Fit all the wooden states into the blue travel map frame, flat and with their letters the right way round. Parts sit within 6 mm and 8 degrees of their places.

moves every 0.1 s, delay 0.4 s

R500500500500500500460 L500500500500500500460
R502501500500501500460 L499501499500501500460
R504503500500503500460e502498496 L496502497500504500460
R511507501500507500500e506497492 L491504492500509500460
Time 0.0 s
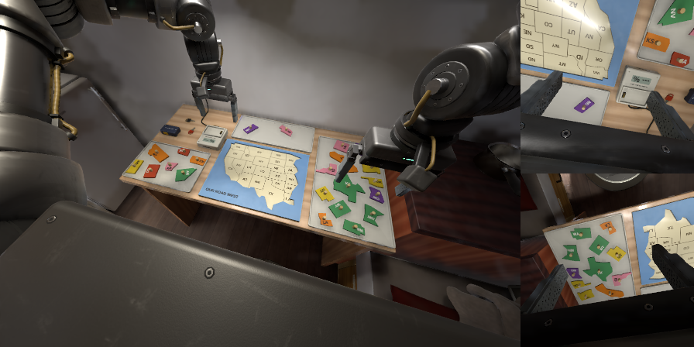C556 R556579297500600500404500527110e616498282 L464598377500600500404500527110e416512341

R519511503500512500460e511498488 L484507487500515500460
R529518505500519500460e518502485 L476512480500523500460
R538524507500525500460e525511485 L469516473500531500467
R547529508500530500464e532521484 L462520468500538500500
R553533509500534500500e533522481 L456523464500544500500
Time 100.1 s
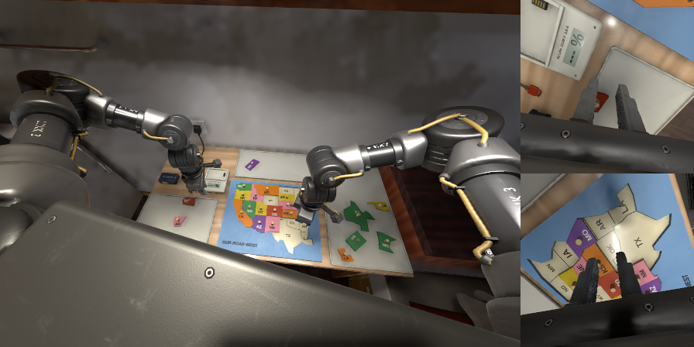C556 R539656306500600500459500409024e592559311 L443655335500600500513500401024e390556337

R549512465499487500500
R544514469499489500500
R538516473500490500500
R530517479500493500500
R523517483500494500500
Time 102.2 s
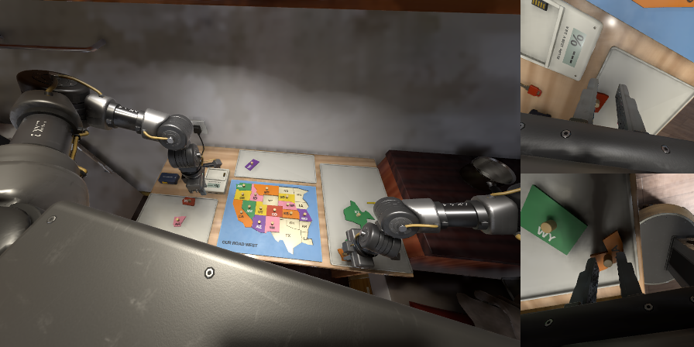C556 R579675279500600500492500400024e633575280 L443655335500600500513500401024e390556337

hold
hold
hold
R501498500
R501492500 L498500498
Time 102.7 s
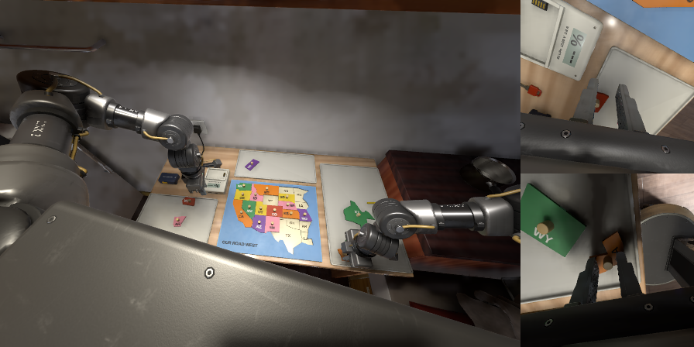C556 R578677279500600500492500400021e633576280 L443655335500600500513500401024e390556337

R500484500 L495501495
R497476501 L488503490
R493472502500501500500 L482505486
R486474506500502500500 L474507479
R479480509500504500500 L468508474
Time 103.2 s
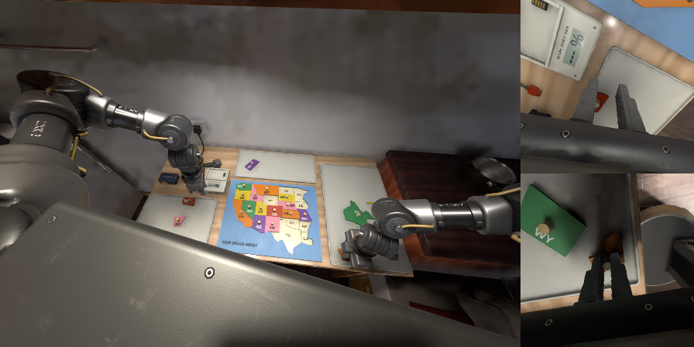C556 R578676279501600500492500400011e632575280 L443655335500600500513500401024e390556337

R469487514500506500500e467490534 L462511468
R462493517500507500500 L460514468
R456498520500508500500 L463517470
R454502521500508500500 L468518474
R457505519500508500500 L475518479
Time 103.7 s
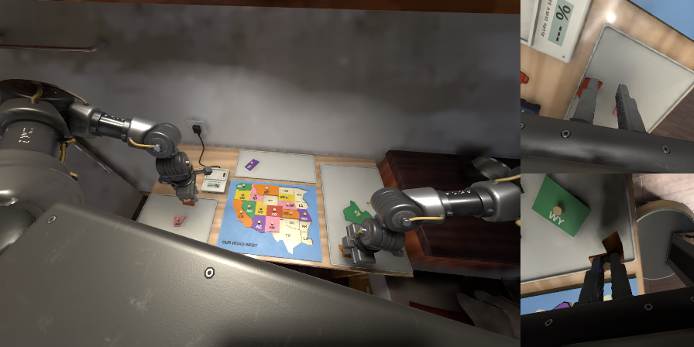C556 R574665281500600500490500401011e629568287 L433658328500600500513500401024e380558331

R463508516500507500500 L481517484
R471510513500505501500 L488513490
R478511510500504501500 L493509494
R486510507 L497505497
R492508504500502500500
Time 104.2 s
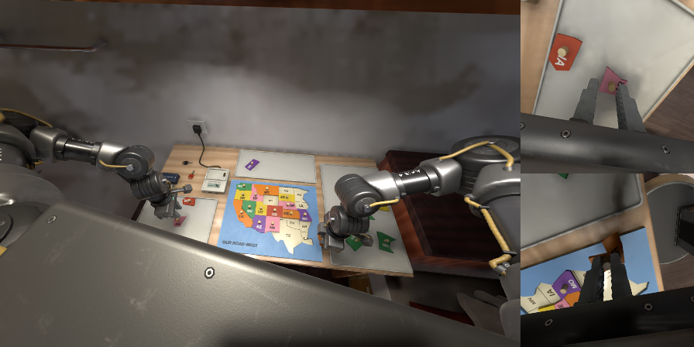C556 R555664290501600500477500403011e608568302 L417666314500600500513500401024e366562315

R496504501
hold
R500500500
hold
hold
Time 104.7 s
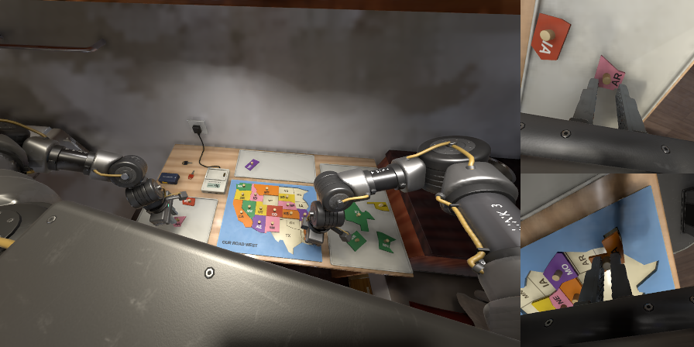C556 R544668294500600500471500404011e598573306 L413670311500600500513500401024e363563311

R500505500 L501504501
R500510499e498505499 L501508501
R500513499 L501511501
R501511500 L500511501
R500509500 L500510500
R500507500 L500509500
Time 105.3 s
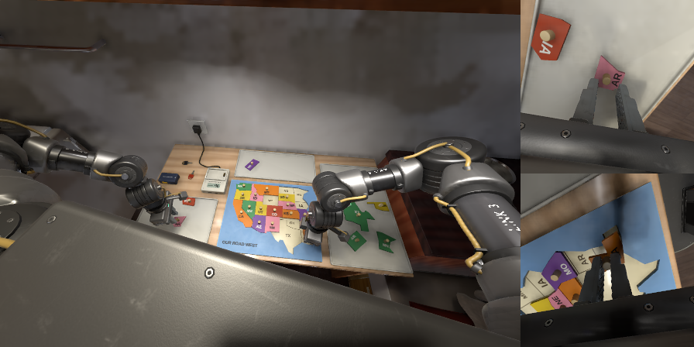C556 R544669295500600500471500404011e598574306 L414670311500600500513500401024e363564312

R500506500 L500508500
R501506500 L500506500
L500503500
hold
hold
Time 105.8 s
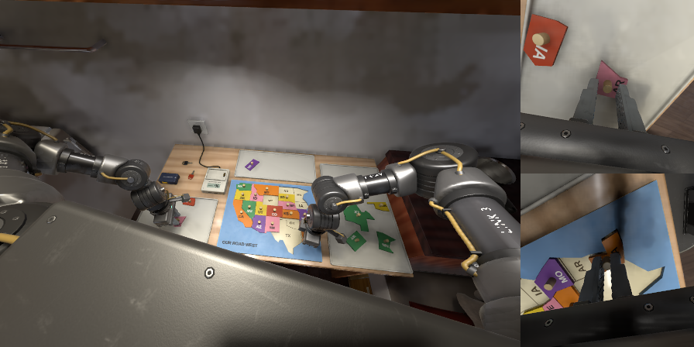C556 R544674294500600500471500404011e597577305 L414675312500600500513500401024e364566313

hold
R500500499500499500514 L500500500500500500476
hold
hold
R500500500
hold
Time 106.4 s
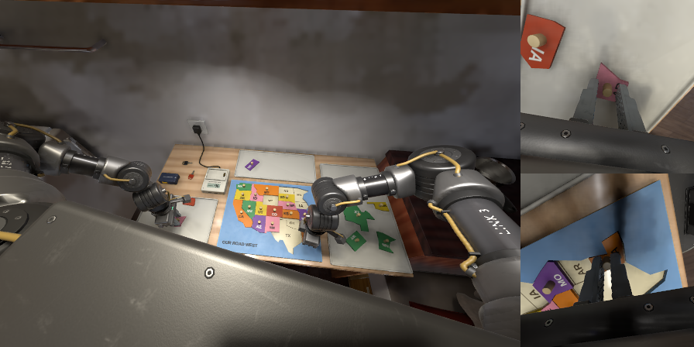C556 R544676294500600500471500404011e598578304 L414677312500600500513500401024e365567313

hold
R500496500 L500495500e500495502
R500489500 L500488500
R500481500 L502479500
R502475500 L506473499
R505475500 L514473499
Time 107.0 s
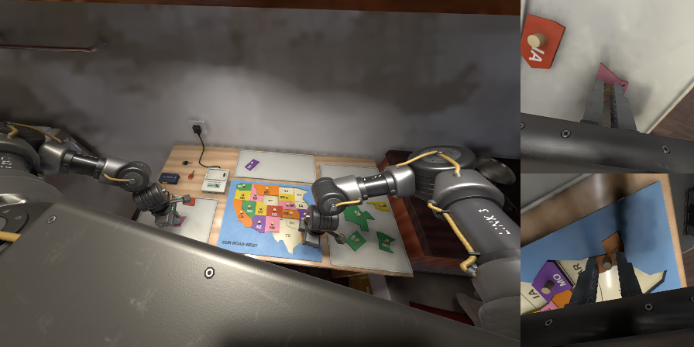C556 R544676294500600500472500404025e598578304 L414677312500600500513500401010e365567313

R509478499 L523477499500501500500
R514486499 L536484499
R518491500 L548490499499502500500
R523496499 L559495498499502501500e569511559
R526498499 L568498498500502501500e587513561
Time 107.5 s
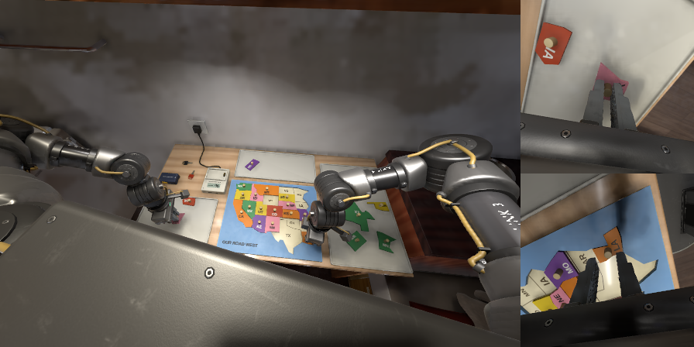C556 R545667294500600500472500404025e599572306 L416668312500600500513500401010e364562314

R528500498 L573499497500502500500e598510554
R529501498 L575500496500502500500
R528500498e527495484 L574500496500503500500
R528500498e528493483 L574500497
R527500498e525493483 L573500497500502499500
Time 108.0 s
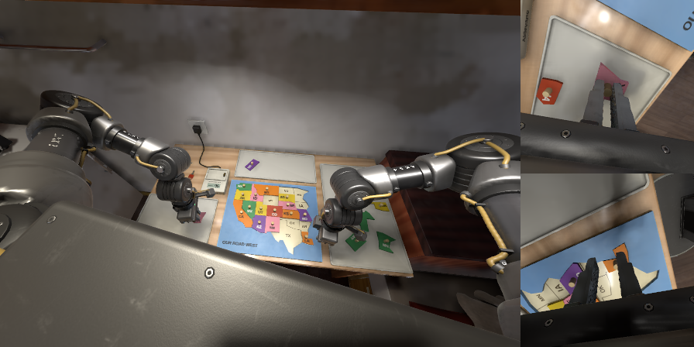C556 R555663294500600500472500404025e608567303 L442663311500600500510500400010e389566335

R528500498 L575499497500502499500
R528499498 L574499497500503500500
R528499498 L574499497500503500500
R528500498 L573500496
R528500498 L573500496500502499500
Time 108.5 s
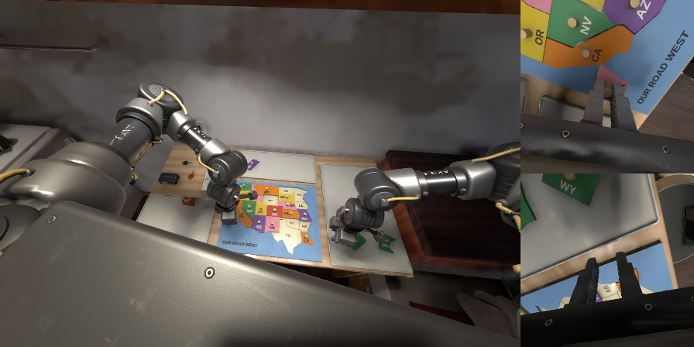C556 R568663293500600500472500404025e621565295 L477663309500600500506500400010e434569349

R527501498 L572500497500502499500
R526502499 L570501498500503499500
R524505499 L564504498
R521507499 L556506498501502499500
R517510499 L545509498
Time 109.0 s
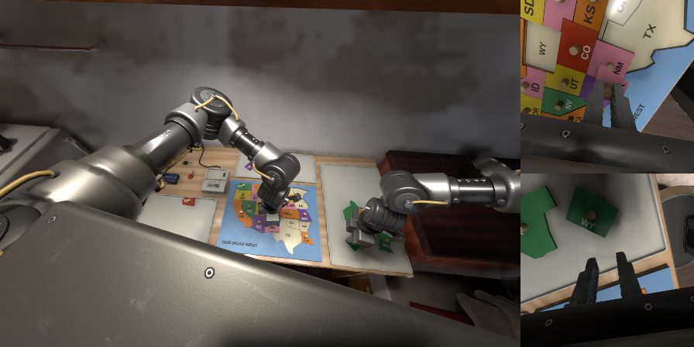C556 R582663292500600500472500404025e633563284 L513663308500600499502499400010e467570344

R513512499 L535511499
R509512499 L524511500500501500500
R505510500 L516508500
R503507500e501501499 L508505500
hold
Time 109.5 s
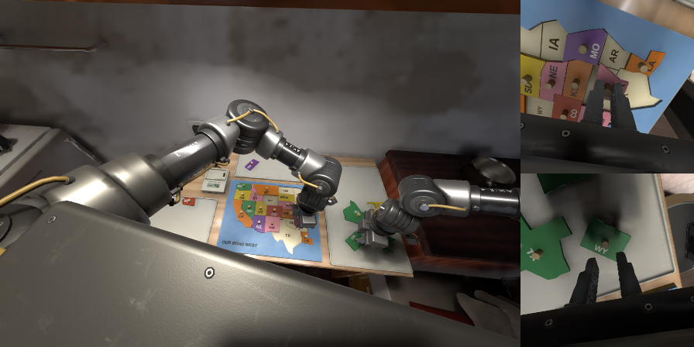C556 R592666292500600500472500404025e640563275 L540666307500600500499500400010e489571333

L500501500
hold
hold
R499504500 L499505499
R499507499 L499510499500501500500
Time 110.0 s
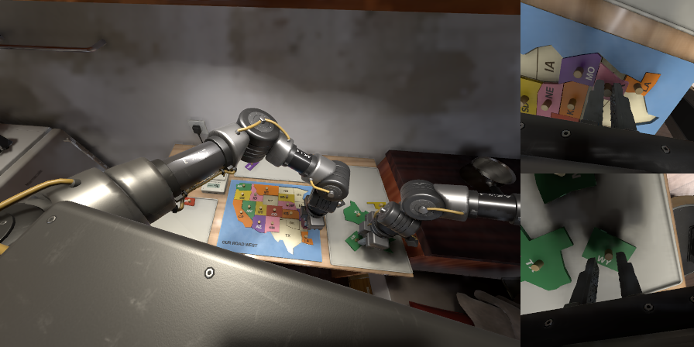C556 R594670292500600500472500404025e641565273 L546669307500600500498500400010e496573328

R499510499 L499513499
R500511500 L500511500
R500511500 L500509499
R500509500 L500508500
R500508500 L499507500
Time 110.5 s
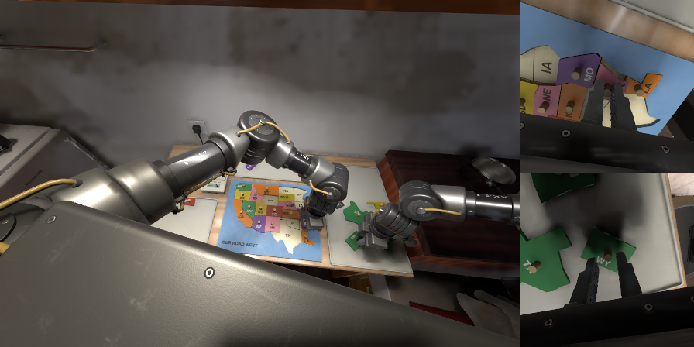C556 R594672291500600500472500404025e641566273 L545671306500600500498500400010e496574327

R500506500 L500506500
hold
R499501500 L500501500
hold
hold
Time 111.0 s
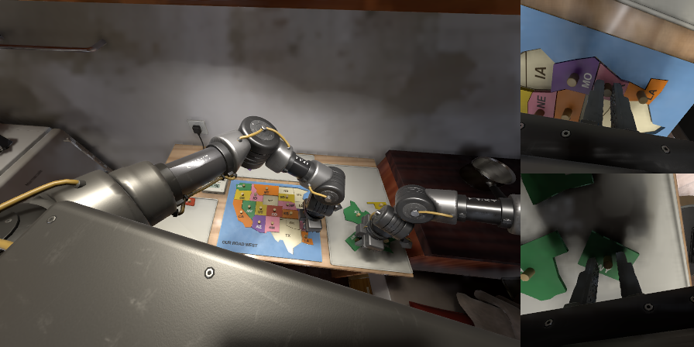C556 R594676291500600500472500404025e640569273 L545675306500600500497500400010e496577326

hold
R500499500500500500476 L500500500500500500514
hold
hold
R500500500
R500496500 L500494500
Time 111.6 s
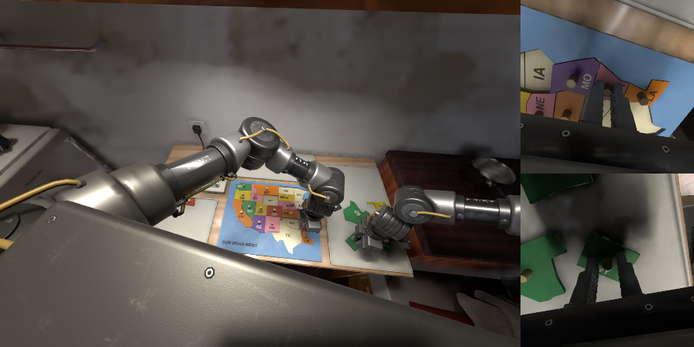C556 R594677291500600500472500404025e640570273 L546676306500600500497500400010e496578326

R500488500 L499482500
R498479501500499500500 L498469501
R495473502500497500500 L494461501
R489473505500491500500 L487461503e489471517
R481477509500484500500 L477466506
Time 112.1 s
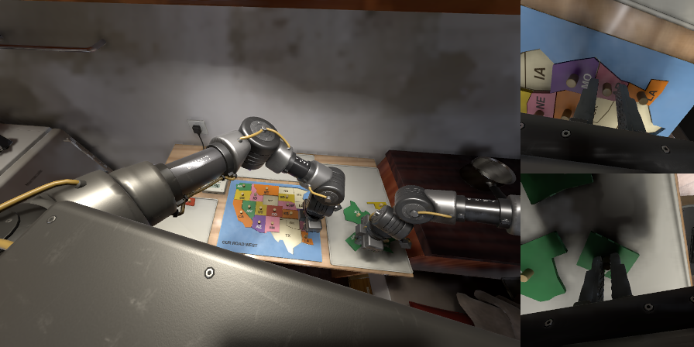C556 R594676291500600500472500404010e640570273 L546675306500600500497500400024e496577326

R471484515500476500500e478488531 L464476511
R462490521500469500500 L453486514e464478526
R453495525500461500500 L441494517e454482528
R446498528500455500500 L432497519e445485528
R442499530500451500500 L427500520
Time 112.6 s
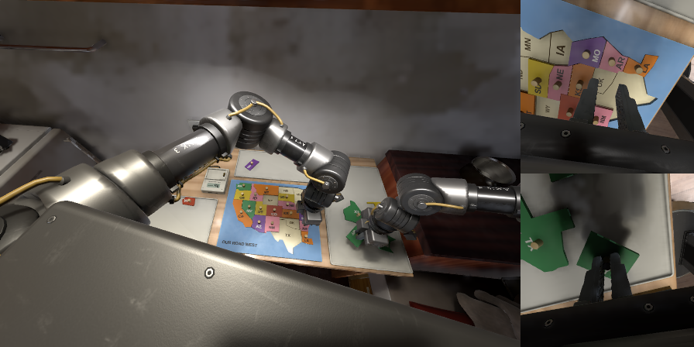C556 R589665294500600500486500401010e639563277 L539658308500600500497500400024e491566333

R441499531500451500500 L427500520
R440500531500450500500 L426500520
R441500531500450500500e438497532 L427500520
R441499531501450500500e436493528 L427500520
R441499531501449500500 L427500520e416499499
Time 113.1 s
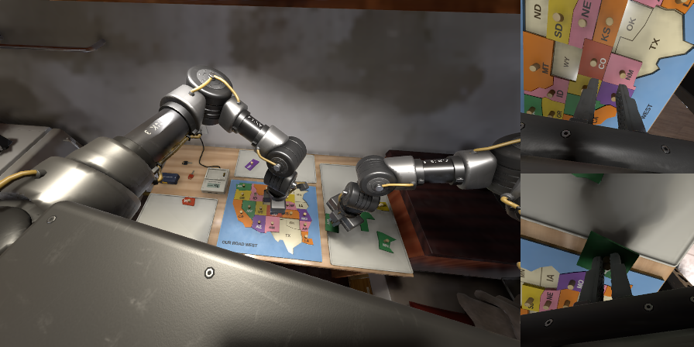C556 R569663305500600500545500411010e620560296 L514655315500600500497500400024e469559345

R442500530501450500500 L427500520e414498492
R444501529500452500500 L430500519e418498485
R448503527500456500500 L436500518e428494481
R456506523500462500500e453510503 L445500515e439493480
R464509519501468501500e467520499 L455500513
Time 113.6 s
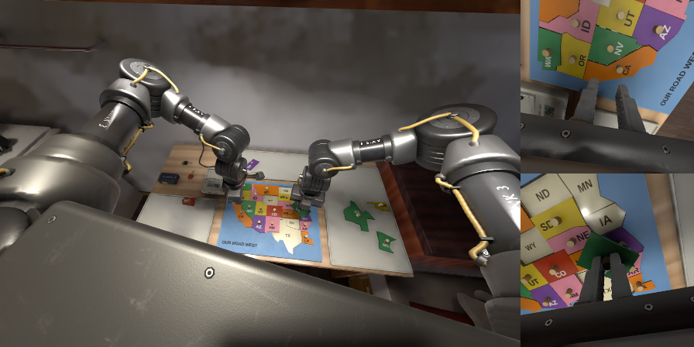C556 R537663321500600500598500481010e590559311 L476655326500600500497500400024e432557350

R473511514500475501500e475523497 L466499510
R481510511501482500500e479519497 L475500507
R488509507501489500500e485515498 L484500505
R493506503501494500500e494510498 L491500503
R498503501
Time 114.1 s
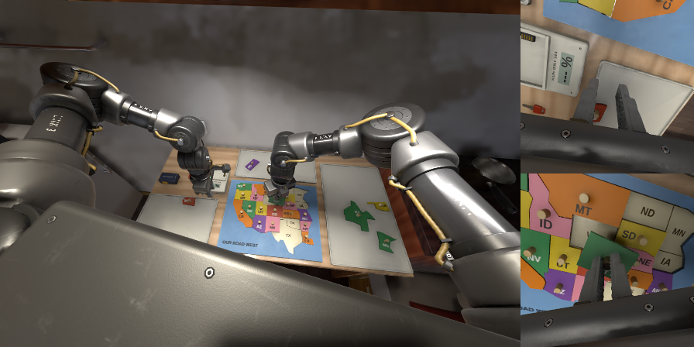C556 R516666332500600500590500543010e565561315 L449656334500600500497500400024e399555342

hold
hold
hold
R500505499
R500510499e501512497
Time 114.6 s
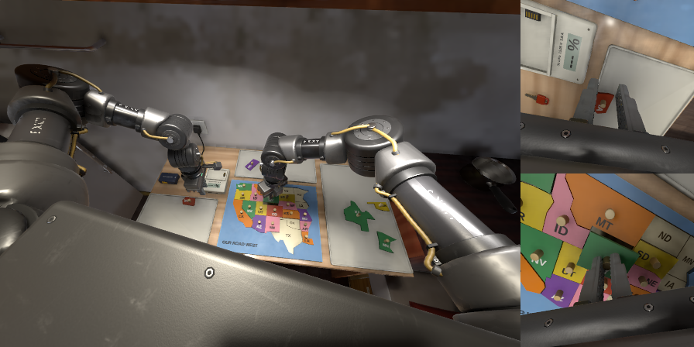C556 R511669335500600501583499556010e559567314 L443655335500600500497500400024e391554338

R500512499e501517496
R500511499
R500509500
R500508500
R500506500
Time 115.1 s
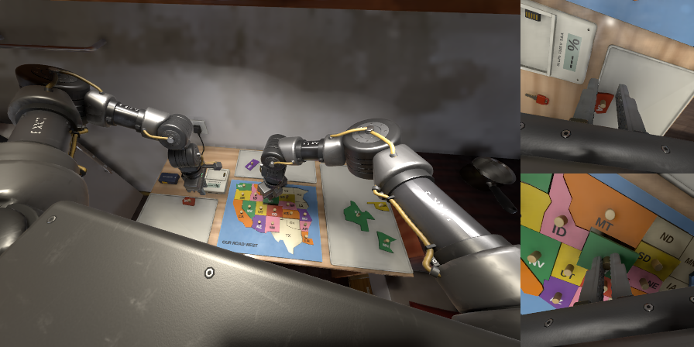C556 R511671334500600501583499556010e559569313 L443655335500600500497500400024e391554338

R500506500
hold
hold
hold
R500500500499500500514
